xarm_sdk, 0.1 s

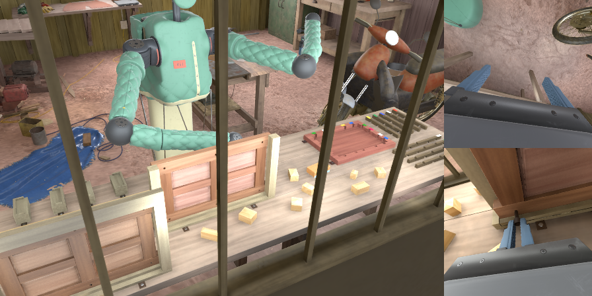R 846 -43 36, 85 -7 -52, -9 -100 0, 12. L 247 768 282, 0 0 -100, 0 100 0, 110. Base. Camera 1906 -812 1038, -73 43 -54, 51 86 0
right.set_servo_cartesian([846.2, -42.7, 35.5, 179.9, -58.4, -4.8])
right.set_gripper_position(93)
left.set_servo_cartesian([246.7, 767.9, 282.2, -179.9, -0.1, -180.0])
left.set_gripper_position(850)
base.move(0.0, 0.0, 0.0)

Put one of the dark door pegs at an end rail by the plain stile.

right.set_servo_cartesian([856.0, -43.1, 36.1, 179.9, -58.4, -4.8])
right.set_gripper_position(0)
left.set_servo_cartesian([247.0, 767.8, 282.2, -180.0, -0.1, -180.0])
base.move(0.1, 0.0, 0.0)
